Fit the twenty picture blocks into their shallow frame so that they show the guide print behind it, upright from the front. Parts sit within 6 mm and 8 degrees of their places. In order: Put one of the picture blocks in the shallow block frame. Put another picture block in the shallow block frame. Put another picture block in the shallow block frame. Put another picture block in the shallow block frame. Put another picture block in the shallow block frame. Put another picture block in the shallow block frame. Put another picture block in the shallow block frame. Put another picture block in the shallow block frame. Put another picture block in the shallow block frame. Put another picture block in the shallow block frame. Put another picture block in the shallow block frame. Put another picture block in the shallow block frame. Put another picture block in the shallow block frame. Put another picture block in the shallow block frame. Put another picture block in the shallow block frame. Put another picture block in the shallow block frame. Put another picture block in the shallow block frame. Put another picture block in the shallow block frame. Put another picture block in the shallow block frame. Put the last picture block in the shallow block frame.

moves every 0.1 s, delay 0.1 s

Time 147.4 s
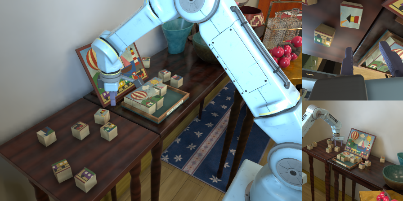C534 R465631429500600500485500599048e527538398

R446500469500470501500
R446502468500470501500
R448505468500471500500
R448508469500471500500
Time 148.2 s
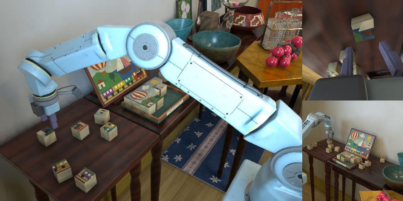C534 R426636405500600500421500561048e504560390

R494502497500497500500
hold
hold
hold
hold
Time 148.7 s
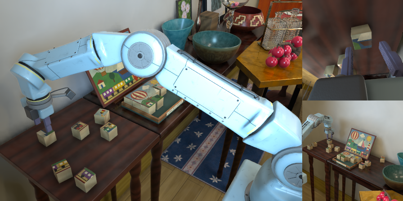C534 R424637404500600500419500558048e501564388

R501504500500499500500
R501509499
R501515499
R500519499
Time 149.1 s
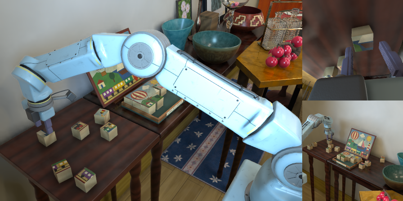C534 R424639404500600500418500557048e501565389

R500517501
R499511501
R499505501
hold
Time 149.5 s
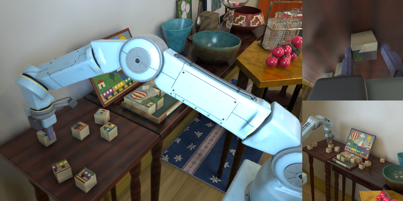C534 R424645404500600500418500557048e499568389

R500500500
hold
R500500500500500500460
R500500500500500500460
R500500500500500500460
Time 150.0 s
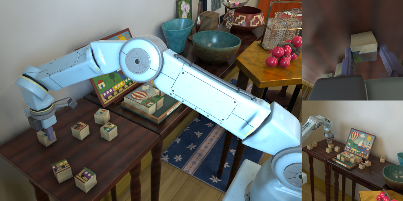C534 R424646404500600500418500557040e499568389

R500500500500500500490
R500500500500500500490
R500500500500500500490
R500498500
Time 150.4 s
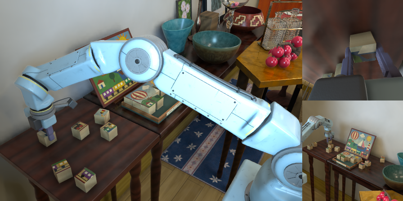C534 R424646404500600500418500557038e499568389

R500492500
R501485501
R505475504500502500500
R512468508500506500500
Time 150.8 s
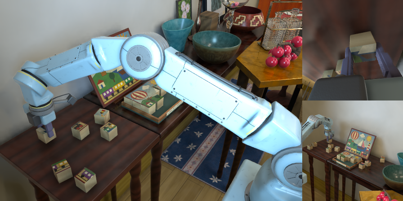C534 R424641404500600500418500558038e500566389

R523470515500512500500
R534481521500517500500
R544491529500522500500
R551497533500525500500
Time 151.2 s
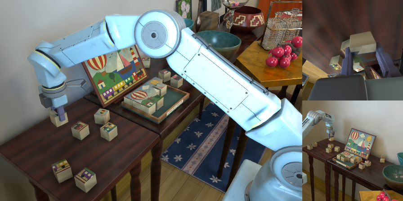C534 R436630412499600500432499573038e508554392

R553500534500526500500
R553500534500526500500
R551499532500525499500
R552500533500526499500
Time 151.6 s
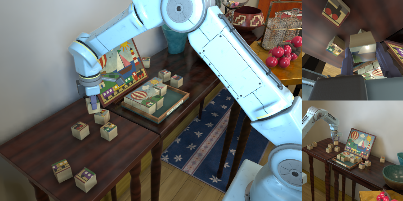C534 R459630427499600500466499594038e522541397

R552500533500526500500
R552500533499525500500
R552500532499525500500
R552500532500525499500
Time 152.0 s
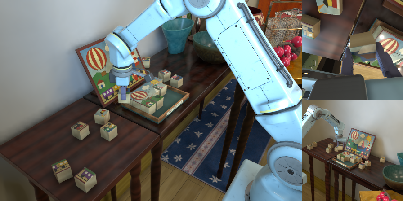C534 R482630443499600500505500600038e534534402

R552501532500525499500
R550501532500525500500
R545502529500523500500
R538502524500519499500
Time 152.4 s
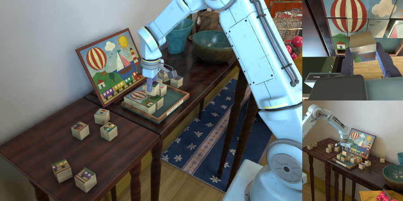C534 R504631457499600500543501590038e544531406

R527502517500513499500
R515502510500507500500
R507501504501503500500
R502500501
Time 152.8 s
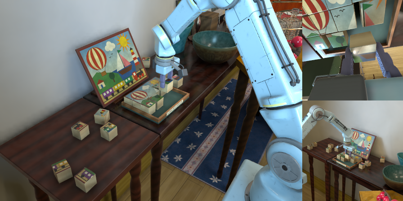C534 R515632464499600500558500581038e549531409

hold
hold
R499503500
R499508499
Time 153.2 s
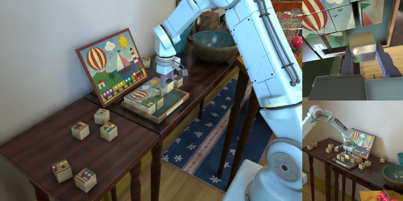C534 R515632464499600500558500581038e549531409

R499514499
R499519500
R499520499
R498518498
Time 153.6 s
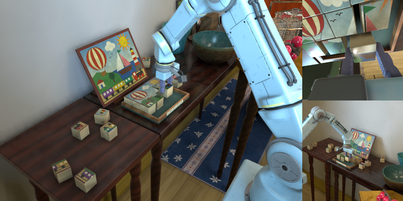C534 R514639464499600500558500581038e547533411

R495512497
R492508496
R492505495
R494503497
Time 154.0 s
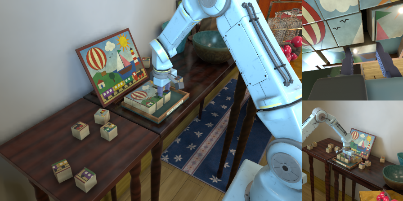C534 R512644462500600500558500581038e544536413

hold
R499500500
R500500499
hold
R500500500
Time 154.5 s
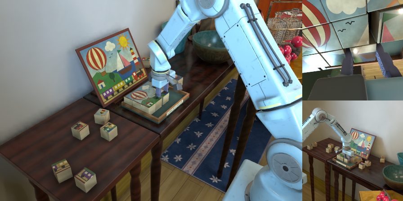C534 R511644461499600501558500581038e543537413

R500500500499500500510
hold
R500500500500500500500
hold
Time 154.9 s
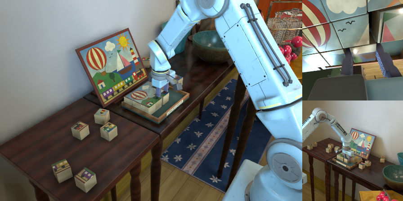C534 R511644461499600500558501581038e543537413

hold
hold
R500499500
R500494500
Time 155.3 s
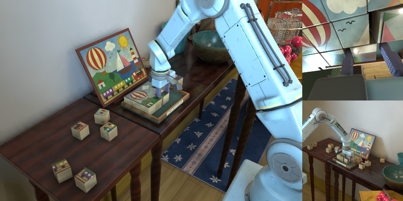C534 R511644461500600500558500581048e543537413

R500488500
R500479500
R500473501
R501476502
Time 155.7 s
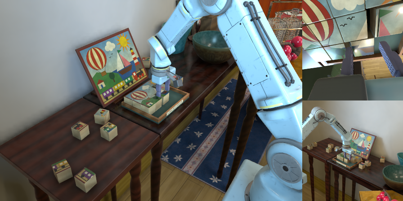C534 R510639461499600500558500581048e545534411

R503484505
R508493516
R514499528500501500500
R520505541
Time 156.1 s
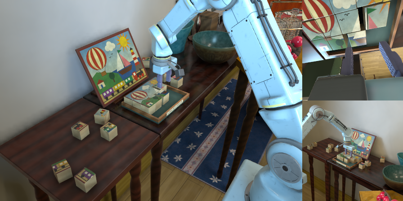C534 R512631465499600500558500581048e548532410

R524508550500501500500
R525511551
R523511545500501500500
R517509533
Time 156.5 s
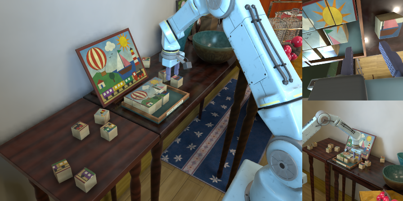C534 R521634485500600500559500581048e551541422

R510506520500501500500
R504502509
hold
R500500500
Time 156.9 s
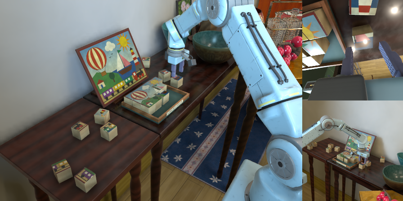C534 R527637495500600499560501580048e553548429

hold
R500501500
R499504499
R499508499
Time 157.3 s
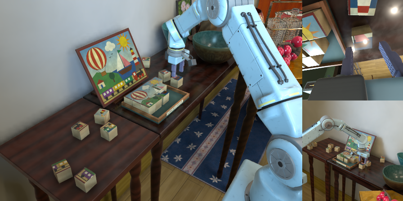C534 R527637495500600500560500580048e553548429

R500515499500501500500
R500518500
R500515501
R501510501
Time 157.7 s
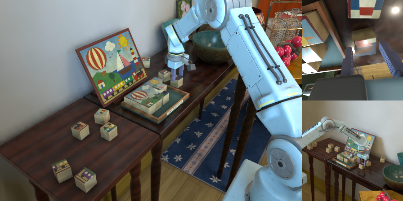C534 R527643495500600500561500579048e553550430

R501505500
hold
hold
R500500500500500500460
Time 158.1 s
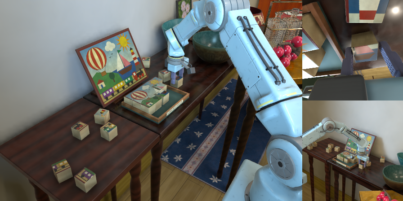C534 R527646495500600500561500579048e552552431

R500500501500500500460
R500500501500500500460
R500500500500500500460
hold
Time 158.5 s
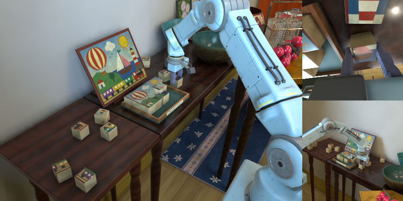C534 R527646495500600500561500579039e552552431

hold
R500498499
R502493492
R503485482500499500500
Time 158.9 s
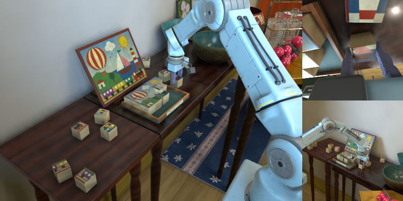C534 R527645495500600500561500579038e552552431

R501475469
R498469460500499500500
R491473459500498500500
R483484467
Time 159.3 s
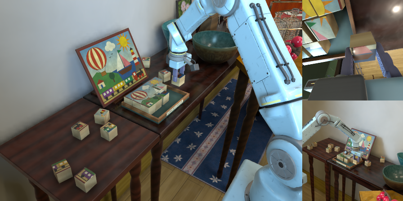C534 R527634480499600501560500580038e554539421

R483494480
R487498489500499500500
hold
R497500499
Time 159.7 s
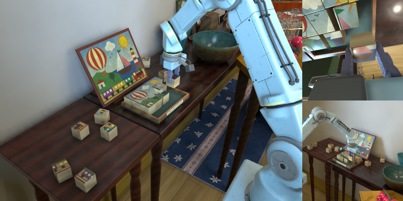C534 R521631472499600500558500581038e552533414

hold
hold
R500504500
R501509500
R500515500
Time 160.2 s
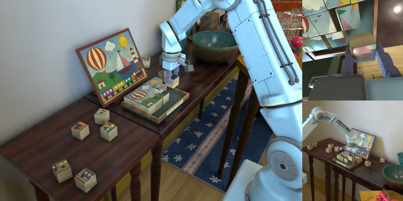C534 R520632472499600500558500581038e551534414

R500519500
R499520499
R497518498
R494513496
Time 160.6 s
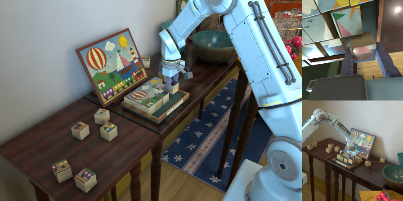C534 R520640472499600500558500581038e550537417

R492509495
R493505496
R494503497
hold
